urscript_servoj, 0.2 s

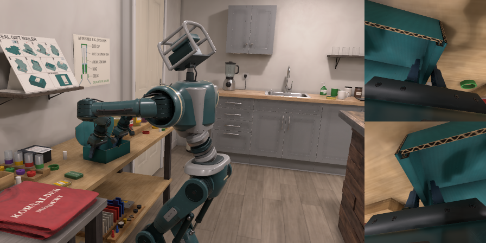R joints 75 29 -93 88 58 -68 -117, 556 -112 33, 36 2 -93, -5 100 0, 26. L joints 86 28 -109 94 63 -63 -102, 534 112 36, 36 1 -93, -4 100 -1, 26. Torso joints 346. Base. Camera -606 1353 574, 43 -88 -20, -89 -45 4
servoj([1.3117, 0.5101, -1.6314, 1.5439, 1.0120, -1.1953, -2.0392]) # right
rq_move(194) # right
servoj([1.5057, 0.4949, -1.9018, 1.6345, 1.1065, -1.1031, -1.7798]) # left
rq_move(194) # left
set_torso([0.346])
set_base([0.000, 0.000, 0.0000])

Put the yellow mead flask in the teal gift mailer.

servoj([1.3814, 0.5645, -1.5939, 1.6845, 1.0625, -1.3001, -2.0030]) # right
servoj([1.5884, 0.5491, -1.8627, 1.7659, 1.1594, -1.1942, -1.7562]) # left
set_base([0.000, 0.000, 0.0001])
